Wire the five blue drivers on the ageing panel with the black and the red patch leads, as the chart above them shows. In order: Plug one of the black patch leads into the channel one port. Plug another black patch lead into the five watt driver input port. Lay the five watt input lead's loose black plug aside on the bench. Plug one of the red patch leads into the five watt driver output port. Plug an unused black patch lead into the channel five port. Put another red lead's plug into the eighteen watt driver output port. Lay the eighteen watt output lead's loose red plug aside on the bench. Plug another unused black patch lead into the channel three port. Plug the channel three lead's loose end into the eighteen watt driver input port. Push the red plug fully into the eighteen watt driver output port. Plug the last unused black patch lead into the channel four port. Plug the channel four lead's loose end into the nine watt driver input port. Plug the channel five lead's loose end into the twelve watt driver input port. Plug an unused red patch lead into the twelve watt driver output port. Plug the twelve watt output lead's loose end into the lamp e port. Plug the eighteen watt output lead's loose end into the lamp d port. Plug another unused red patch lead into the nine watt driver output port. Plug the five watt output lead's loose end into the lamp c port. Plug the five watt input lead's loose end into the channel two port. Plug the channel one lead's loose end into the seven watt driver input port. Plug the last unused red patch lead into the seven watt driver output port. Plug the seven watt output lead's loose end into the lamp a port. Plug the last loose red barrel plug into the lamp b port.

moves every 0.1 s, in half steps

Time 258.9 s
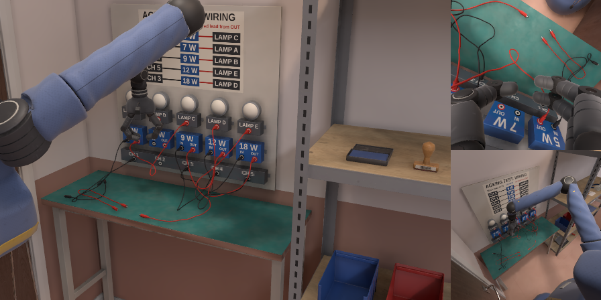C518 R416644699500600506400501496025t500475659i515523660m485523660e469518605

R385554504501454502500e459526562
R383556504501454502500e450528566
R383554504501454502500e446528565
R385556504501454502500e443530564
R385556504502454501500e441532565
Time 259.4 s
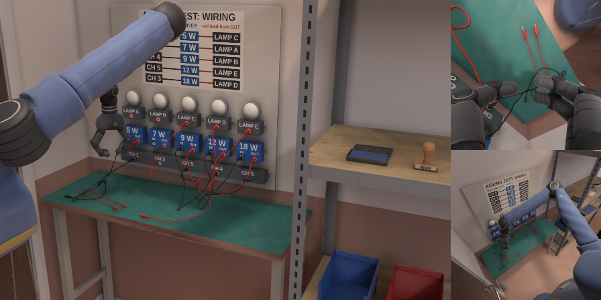C518 R384660700497600505411500454024t500475659i515523660m485523660e453524623

R385556504502454501500e437534564
R385556504501454502500e434534560
R387556503501454502500e429536558
R385554504503454503500e424534555
R389552505503458503500
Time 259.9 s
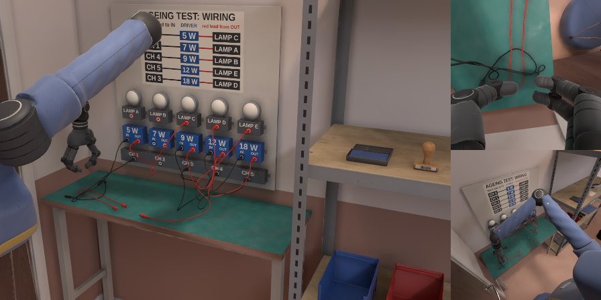C518 R352677702494600503440499420024t500475659i515523660m485523660e432532641

R401548503504460501500
R425536500502470501500
R452522499502482501500
R477508500502492501500
hold
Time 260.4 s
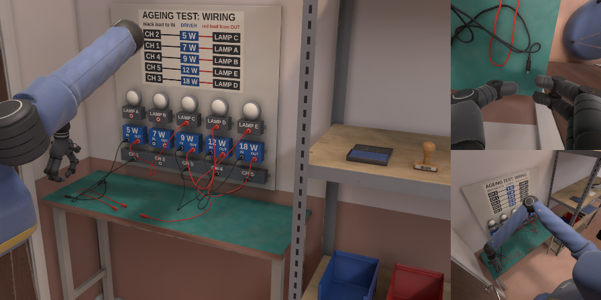C518 R334686702493600503461500408024t500475659i515523660m485523660e418539649

R500496500501500502500
hold
R498500499t500500499
R499510496t500503498i500498499m500498499
R504524493500502500500t500502499i500498500m500498500
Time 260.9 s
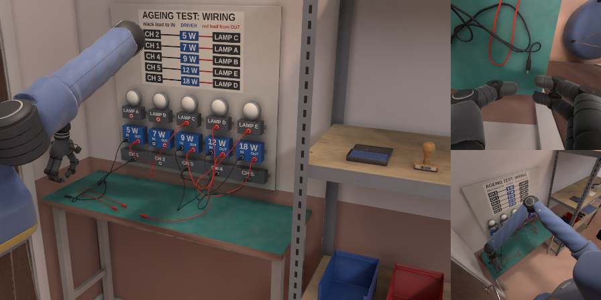C518 R335687702492600503462500408024t500476658i515522660m485522660e419539649

R509546487500504500500t500503499i500497499m500497499e507532509
R510564485500504500500t500506497i500495498m500495498e505542511
R509566487t500501500i500499500m500499500
R506558490500502500500t500499501i500501501m500501501
R503540495
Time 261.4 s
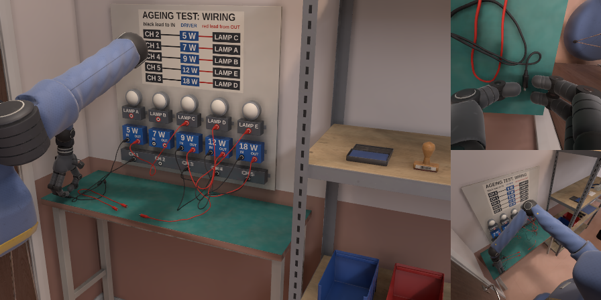C518 R337702699492600503459500409017t500480657i515519659m485519659e420550651

R501526496t500498501
R505510496t500499501
R511502495
R513502494
R510502493i500502502
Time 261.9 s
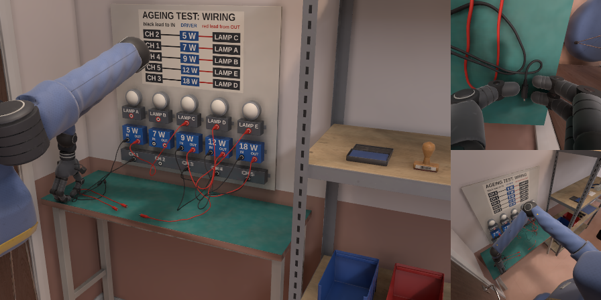C518 R340706698492600503459500409019t500478658i515519659m485520660e422552651

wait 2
Ri500503503
hold
R499502498t500499501
R501504498i500504504
R501506496
R503508495
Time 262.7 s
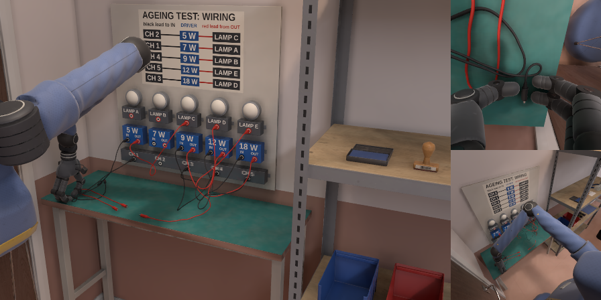C518 R340706698492600503459500409019t500478658i515519659m485520660e423552651

R503510495500498500500t500504501i500499503m500496501
Rt500505500i500497502
Rm500495500
Rt500503501i500497502m500494500
Rt500503501i500497502m500495500
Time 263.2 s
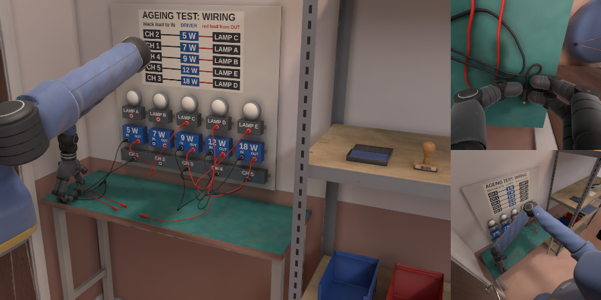C518 R341706697492600503459500409009t500483658i515516658m485514660e423552651

Rm500495500
Rt500497501i500497502m500500499
Ri500497502
Ri500497502m500501500
Rt500498501i500497502
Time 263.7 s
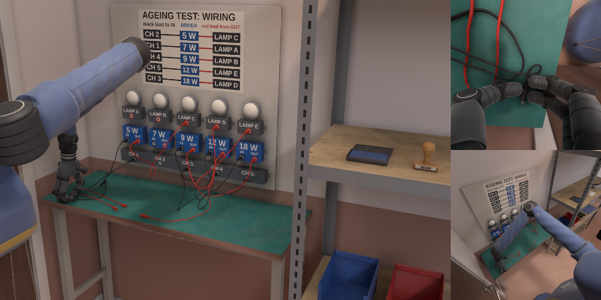C518 R341706697492600503459500409008t500483658i515512658m485513660e423552651

Ri500497502
hold
Ri500497502
Rt500504499i500499500m500497498
Rt500508497i500496499m500493497
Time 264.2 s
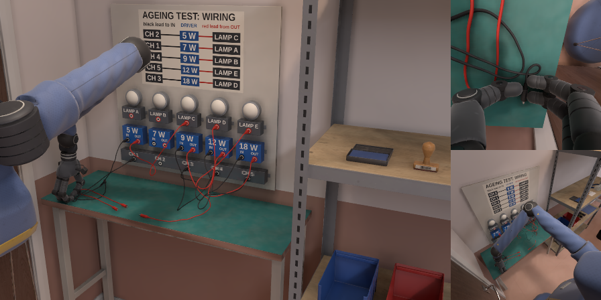C518 R341706697492600503459500409005t500484657i515511658m485513660e423553651

Rt500512494i500493497m500490495
R500504500t500510495
R500496500
R500484500e503488497
R498462499t500508496i500494498e504474493
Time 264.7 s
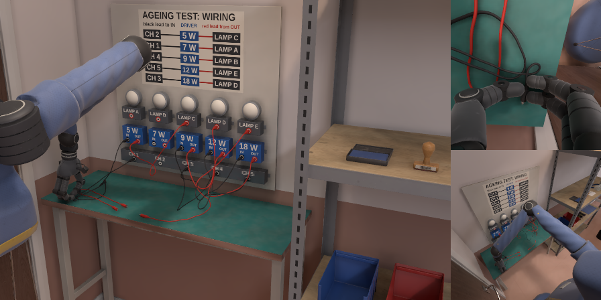C518 R341704698492600503459500409002t500486657i515510658m485512659e423551651

R497446497t500506497i500495498m500493497e505464488
R497454497
R498470499t500507497i500495498
R498484501
hold
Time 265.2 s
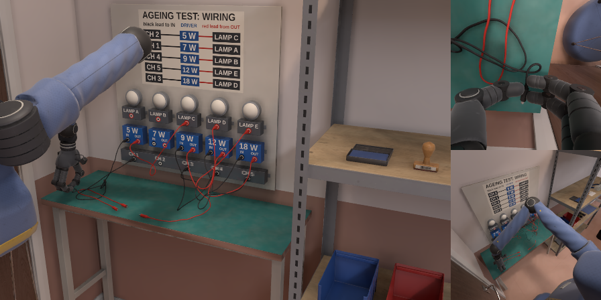C518 R341695697492600503459500409002t500486657i515510659m485512660e424544648

Rm500492497
Ri500494498
hold
hold
hold
R498500499
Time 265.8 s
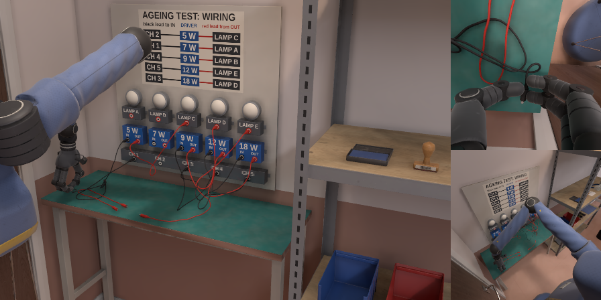C518 R341695697492600503459500409002t500486658i515510659m485511661e424544648

hold
hold
hold
R498476499
R499450498502504499500
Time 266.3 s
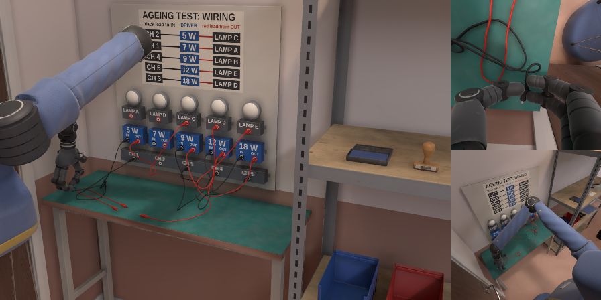C518 R341692697492600504459500409002t500486658i515510659m485511661e425543648

R501416498500516500500e510450478
R508392500498530499500
R535398507498542499500t500509496i500493497m500491496
R566418512498552499500t500510495i500492496m500490495
R597442520498554499500t500511494i500491496m500489494e563478459
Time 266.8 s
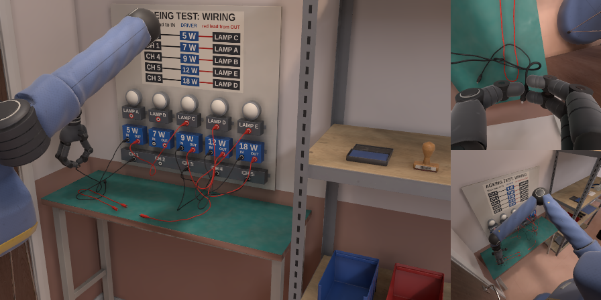C518 R350670699494600505433500426002t500486658i515510660m485511661e434529638

R615460525499554498500t500512493i500491495e567488458
R624468527499556498500e569496457
R624470525499554498500e565500457
R621466524499554498500e561500458
R619466524501554498500e557504459
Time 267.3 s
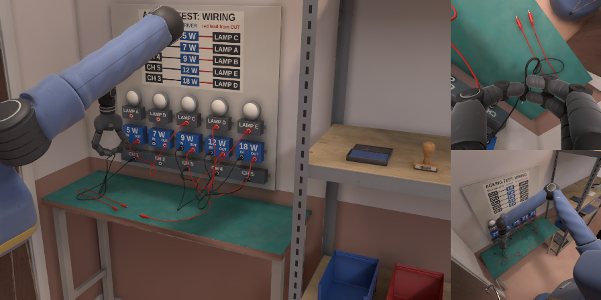C518 R388659707498600507403500475001t500486658i515509660m485511661e453527625

R619468524501554498500e551504460
R621470524502554499500e546506464
R615474523502550499500e543508467
R606488522502546499500e535516478
R577520515501536498500
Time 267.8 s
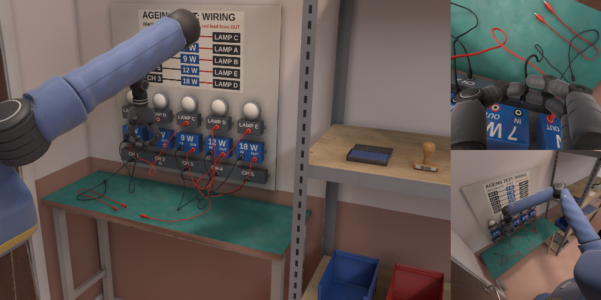C518 R420655713501600509403499523001t500486658i515509660m485511661e466528615

R544548510501520498500
R516570506501508498500
R502574501t500508495i500493496m500491495
R496558499t500509495e501538516
R495534497t500510494i500492496m500490494e500522508
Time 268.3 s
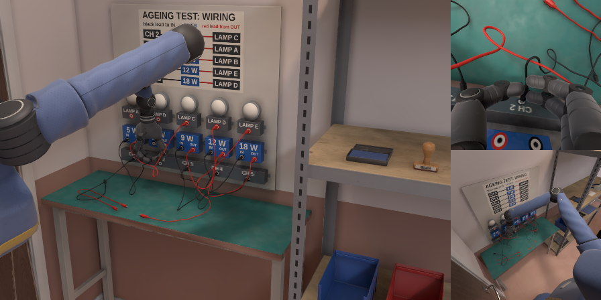C518 R424671714503600508404500529001t500486658i515509660m485511661e468539618

R497514497t500511494m500489494e501512504
Rt500508496i500494497m500491496
hold
Rm500491495
Rt500507497i500495498m500493496
Rt500504498i500497499m500495497
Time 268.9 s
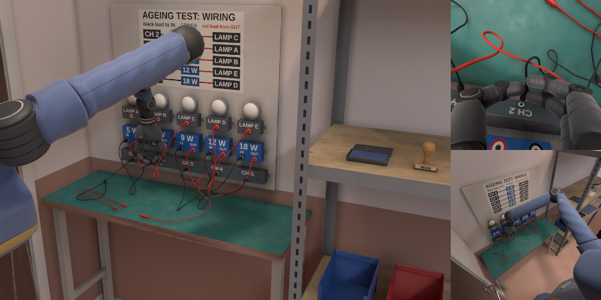C518 R424673714503600509404500529002t500486659i515510660m485511661e468540618

hold
R496496499
hold
hold
hold
R499502504502500499500
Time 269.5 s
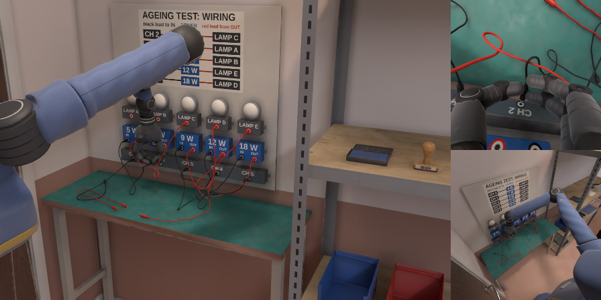C518 R424673714503600509404500528002t500486659i515510660m485511661e468540618

R503508510
R504514513502498499500
R505518517504498499500
R505518519504498499500
R504514515
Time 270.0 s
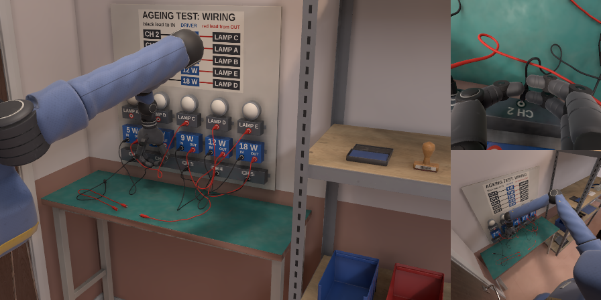C518 R425677718503599511404500527002t500486659i515510661m485511661e468544620

R503506512
R503500510
R503498510
R503498512
R504496513
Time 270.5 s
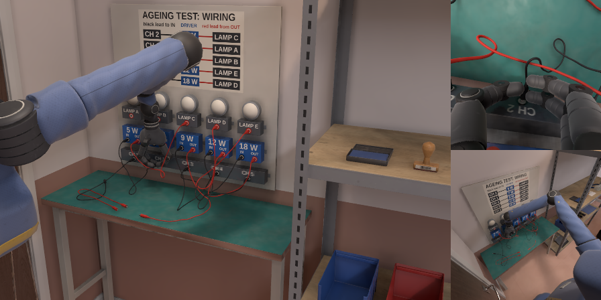C518 R427679721503599511404500527002t500486659i515510660m485511661e467545622

R504496513
R504496513t500505497
R504498513t500506497i500496498m500494497
Ri500495498
Rt500507496
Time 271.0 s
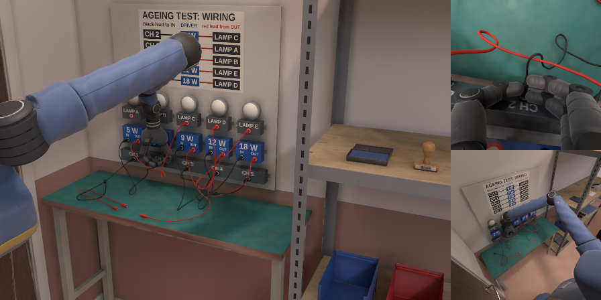C518 R428679723503599511404500527003t500485659i515510660m485511661e466546623

Ri500495497m500493496
Rt500508495i500494497
hold
R496496501502500499500
R496496499504502499500t500510495i500493497m500492496
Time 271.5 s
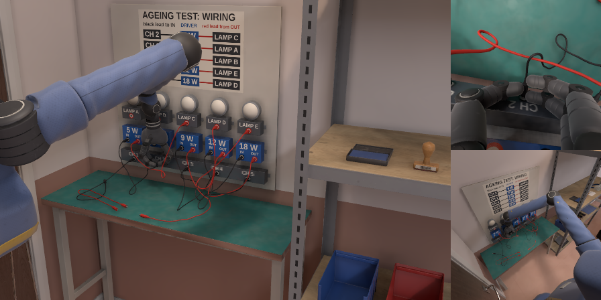C518 R428679723503599512404500527002t500485659i515509660m485511661e466546622

R494496500508508498500
R492498500513512496500t500511494i500493496m500491495e510500491
R494500502513512496500e509504493
R495498505510508497500t500512493i500492496m500490494
R498498509506504498500
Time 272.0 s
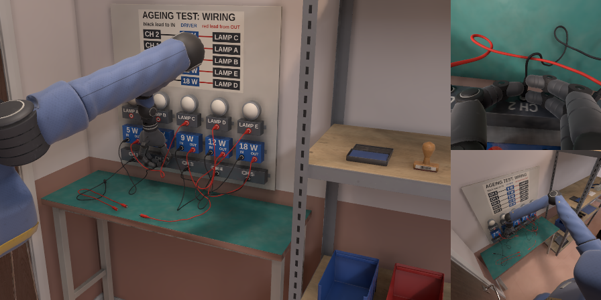C518 R428680724507598520406500535002t500485660i515509660m485510661e469546620

R499498511502502499500t500513492i500491496m500489494
hold
hold
R500496506t500514491i500491494m500488493
R497494505498500501500
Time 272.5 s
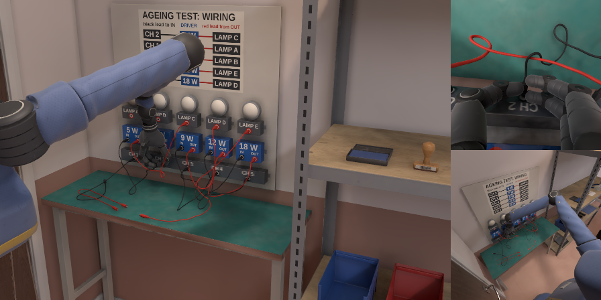C518 R428680724507598521407499537002t500485660i515509660m485510661e469546620

R497492505491500505500
R497490505486498508500
R500488508485498506500
R501490512488500503500
R502490514494500502500
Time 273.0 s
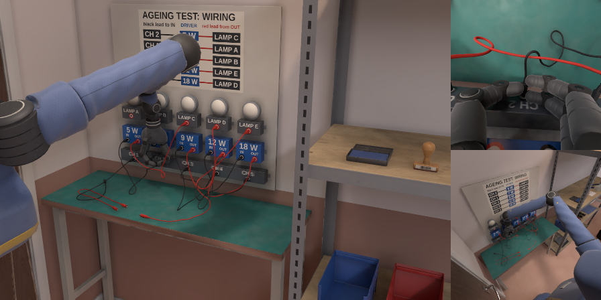C518 R428679724502600509407499537002t500485660i515509660m485510661e465547624

R501492512
hold
R501492512
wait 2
R501492510t500518488i500488493m500486491
R500492506m500485491
R497492505t500519487i500487492
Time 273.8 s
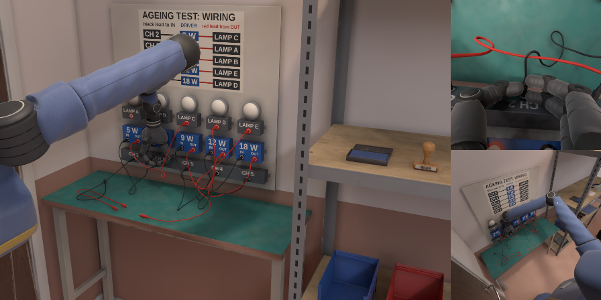C518 R428679724502600509407499536002t500485660i515509660m485510661e465547624

R497492503t500518488
Rt500513491i500493495m500491493
Rt500502497i500504498m500502497
Rt500494500i500511500m500509499
Rt500492500i500512500m500511499
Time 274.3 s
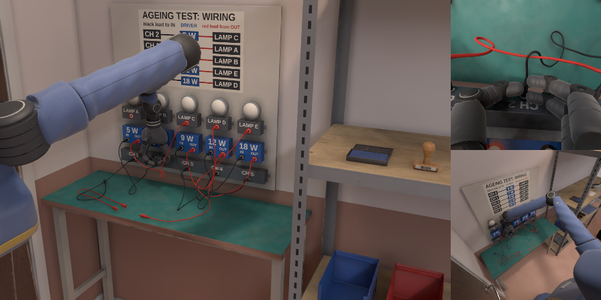C518 R428679724502600509407499536005t500484659i515512659m485512659e465547624

Rt500492500i500509501m500511500
Rt500497499i500504501m500509501
Rm500507501
Rm500506502
R496496499500502500500
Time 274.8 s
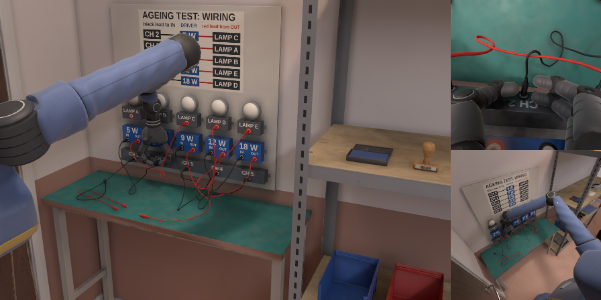C518 R428679724502600509407499536021t500478658i515521660m485521659e465547624

R495498495500504500500
R493502490499506498500
R491504484501508498500m500501501
R492502486501506498500m500497500
R497498488501504498500m500496500
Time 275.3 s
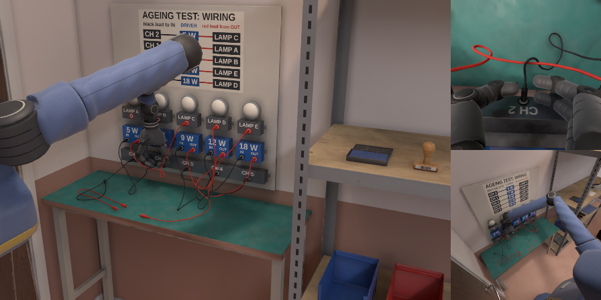C518 R426680722504599510409499541023t500478658i515521660m485525661e467547623

R496498493m500496499
hold
hold
Rt500504500i500495500m500495500
hold
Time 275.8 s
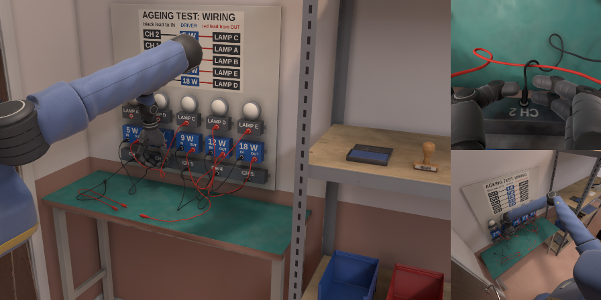C518 R426680721504599510409500542017t500479658i515519660m485519660e467547622

Rt500504500i500495500m500495500
Rt500503500i500495500m500495500
Rt500503500i500495500m500495500
Rt500503500i500495500m500495500
Rt500504500i500495500m500495500
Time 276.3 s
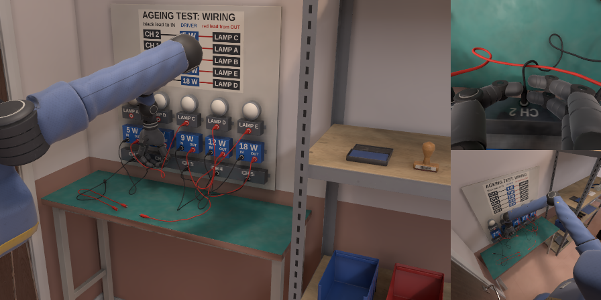C518 R426680721504599510409500542005t500484659i515512660m485512660e467547622

Rt500504500i500495500m500501500
Rt500502499i500498499m500497499
Rt500507495i500495496m500492495
Rt500507496i500495497m500491496
Rt500507496
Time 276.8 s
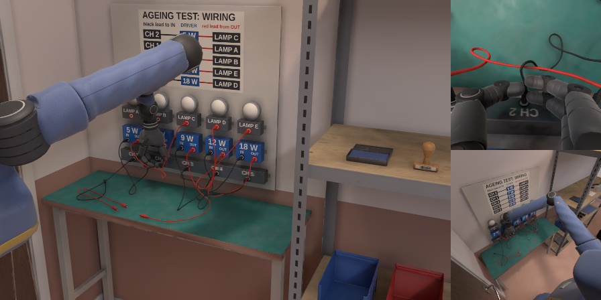C518 R426680721504599510409500542000t500487658i515507659m485512660e467547622

R498496501i500496498
Rt500508495i500496498m500491496
R499498504i500495498m500490496
R502498508t500509495e492502509
R503496510
